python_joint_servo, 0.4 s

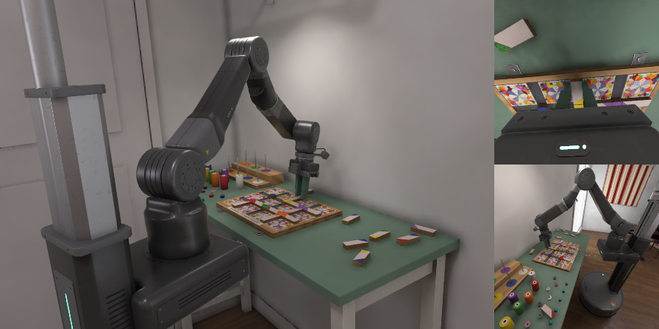R joints -9 60 67 5 62 23, 631 39 33, -16 5 -99, -28 -96 0, 21. Torso joints 475. Base. Camera -456 -707 478, 72 66 -24, 66 -75 -6
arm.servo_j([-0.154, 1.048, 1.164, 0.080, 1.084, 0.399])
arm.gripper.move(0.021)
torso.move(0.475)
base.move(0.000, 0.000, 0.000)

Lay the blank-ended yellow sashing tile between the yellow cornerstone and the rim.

arm.servo_j([-0.155, 1.046, 1.169, 0.080, 1.078, 0.399])
arm.gripper.move(0.034)
